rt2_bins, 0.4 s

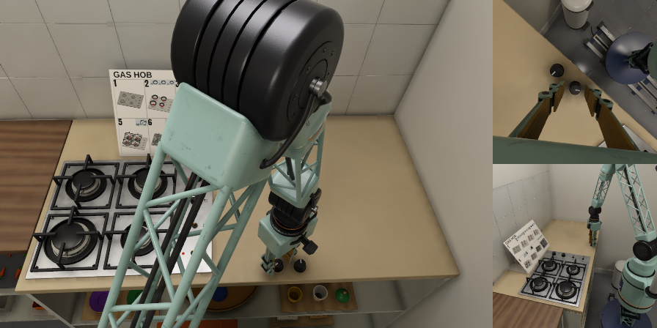R 439 -335 27, 0 0 -100, -57 82 0, 54. Camera 30 -201 1005, 61 -4 -79, -3 -100 3

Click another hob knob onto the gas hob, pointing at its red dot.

0 128 128 122 128 128 128 228
